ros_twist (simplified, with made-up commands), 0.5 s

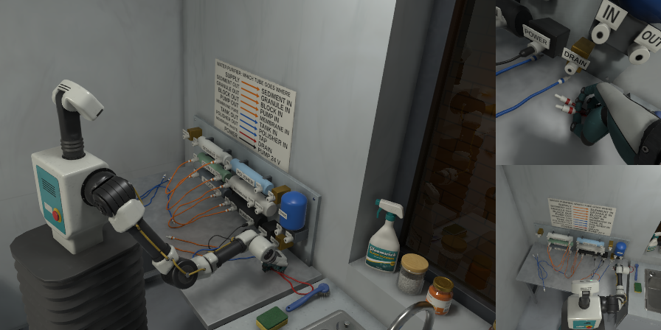R 550 -388 819, 5 24 -97, 98 -21 0, 0, tips 19 37 106, 23 53 107, 6 43 68, -9 40 60, -21 40 55. Base. Camera -600 -1219 1970, 68 58 -44, 66 -75 5

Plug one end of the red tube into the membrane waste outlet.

twist: {linear: {x: 0.001, y: 0.001, z: 0.001}, angular: {x: 0.00, y: 0.00, z: 0.00}}
gripper: {position: 0.000}
thumb: {thumb_x: 0.000, thumb_y: 0.000, thumb_z: 0.000}
index: {index_x: 0.000, index_y: -0.002, index_z: -0.001}
middle: {middle_x: 0.000, middle_y: 0.002, middle_z: -0.007}
ring: {ring_x: -0.002, ring_y: 0.002, ring_z: -0.005}
little: {little_x: -0.002, little_y: 0.002, little_z: -0.007}
cmd_vel: {linear: {x: 0.000, y: 0.000}, angular: {z: 0.000}}
